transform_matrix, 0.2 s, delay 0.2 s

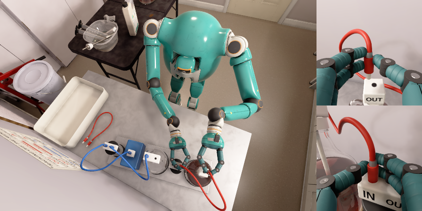R 691 163 170, 87 49 -2, 49 -87 2, 1, tips 0 -7 142, 12 9 145, -12 13 146. L 674 265 321, 99 12 -5, 12 -99 -4, 8, tips 0 13 145, 12 -11 146, -12 -13 147. Base. Camera 746 147 1006, -35 -24 -90, -37 92 -10
right matrix: 0.006 0.493 0.870 0.691 0.023 -0.870 0.493 0.163 1.000 0.017 -0.017 0.170; gripper: 0.001; thumb: 0.000 -0.007 0.142; index: 0.012 0.009 0.145; middle: -0.012 0.013 0.146
left matrix: 0.052 0.121 0.991 0.674 -0.034 -0.992 0.123 0.265 0.998 -0.040 -0.047 0.321; gripper: 0.008; thumb: 0.000 0.013 0.145; index: 0.012 -0.011 0.146; middle: -0.012 -0.013 0.147
base: 0.000 0.000 0.000

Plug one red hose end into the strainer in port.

right matrix: 0.007 0.488 0.873 0.690 0.023 -0.873 0.488 0.159 1.000 0.017 -0.018 0.169; gripper: 0.000; thumb: 0.000 0.029 0.114; index: 0.012 -0.022 0.126; middle: -0.012 -0.022 0.125
left matrix: 0.054 0.121 0.991 0.673 -0.035 -0.992 0.123 0.264 0.998 -0.041 -0.049 0.320; gripper: 0.000; thumb: 0.000 -0.008 0.135; index: 0.012 0.004 0.140; middle: -0.012 0.004 0.140
